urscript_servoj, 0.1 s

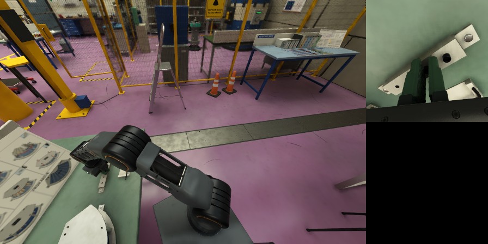R joints -44 48 79 0 53 0, 452 383 27, 1 0 -100, 70 -71 0, 9. Torso joints 494. Base. Camera 13 130 674, 63 -32 -71, -45 -89 0
servoj([-0.7743, 0.8424, 1.3777, -0.0050, 0.9170, -0.0034])
rq_move(231)
set_torso([0.494])
set_base([0.000, 0.000, 0.0000])

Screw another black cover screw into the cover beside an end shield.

servoj([-0.7745, 0.8203, 1.3779, -0.0048, 0.9382, -0.0034])
rq_move(255)
